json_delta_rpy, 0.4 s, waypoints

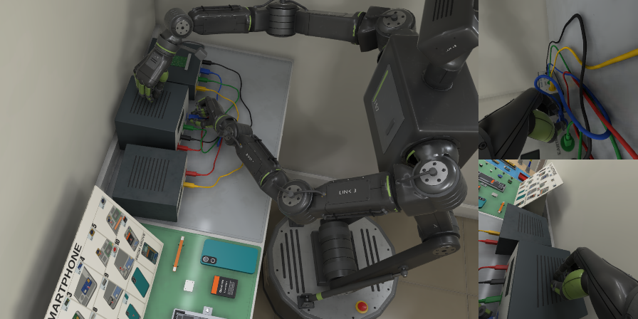R 657 -209 165, 5 4 -100, 68 73 7, 0, tips 15 38 124, 16 56 126, 6 43 74, -10 41 66, -21 39 59. L 544 -230 42, 79 -24 -56, 25 97 -5, 1, tips 17 -37 123, 15 -62 125, 7 -45 63, -10 -43 56, -22 -41 50. Base. Camera 562 750 1345, -10 -53 -84, -100 5 8

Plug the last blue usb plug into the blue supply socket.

{"right": {"position": {"x": -1.7, "y": 0.2, "z": -19.6}, "rotation": {"roll": -0.1, "pitch": 0.7, "yaw": 0.1}, "thumb": {"thumb_x": 1.2, "thumb_y": -2.6, "thumb_z": 1.0}, "index": {"index_x": -0.4, "index_y": -0.3, "index_z": 0.3}, "middle": {"middle_x": -0.3, "middle_y": 0.3, "middle_z": -0.6}, "ring": {"ring_x": -0.1, "ring_y": 0.0, "ring_z": 0.1}, "little": {"little_x": 0.3, "little_y": 0.0, "little_z": 0.1}}, "left": {"position": {"x": 1.2, "y": -0.4, "z": -1.7}, "rotation": {"roll": 0.1, "pitch": 0.1, "yaw": 0.1}, "grip": 0.00, "thumb": {"thumb_x": -1.3, "thumb_y": -10.1, "thumb_z": -3.3}, "index": {"index_x": 2.5, "index_y": 18.2, "index_z": -6.0}, "middle": {"middle_x": 0.0, "middle_y": -1.0, "middle_z": 0.0}, "ring": {"ring_x": -0.1, "ring_y": -0.1, "ring_z": -0.2}, "little": {"little_x": 0.0, "little_y": -1.0, "little_z": 0.0}}, "base": {"forward": -0.1, "left": 0.0, "turn_left": 0.0}}
